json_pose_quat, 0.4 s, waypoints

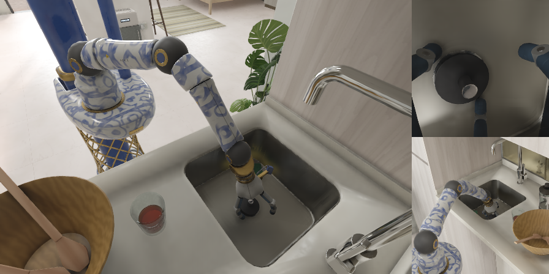R 703 216 27, 39 13 -91, 71 -68 20, 100, tips 0 -58 147, 50 29 147, -50 29 147. Camera 820 -145 710, -51 47 -72, 66 75 3
{"arm": {"position": [0.703, 0.216, 0.027], "rotation": [0.020, 0.892, 0.400, 0.209], "gripper": 0.100, "thumb": [0.000, -0.058, 0.147], "index": [0.050, 0.029, 0.147], "middle": [-0.050, 0.029, 0.147]}}

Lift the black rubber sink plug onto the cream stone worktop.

{"arm": {"position": [0.703, 0.216, 0.028], "rotation": [0.020, 0.889, 0.405, 0.211], "gripper": 0.080, "thumb": [0.000, -0.046, 0.147], "index": [0.041, 0.024, 0.147], "middle": [-0.040, 0.023, 0.147]}}
